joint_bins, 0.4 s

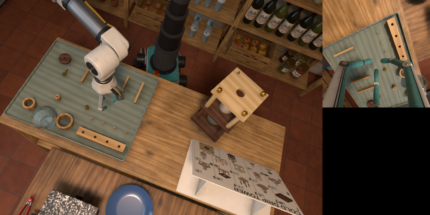R joints 82 57 -97 104 82 -78 122, 562 -326 148, 0 0 -100, 27 -96 0, 32, tips 0 -22 200, 19 11 199, -19 12 200. Torso joints 446. Base. Camera 954 -242 1037, -39 14 -91, 2 99 15

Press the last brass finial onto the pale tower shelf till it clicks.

109 143 123 111 122 152 98 48 128 128 128 128 128 128 128 128 128 130 128 128 128
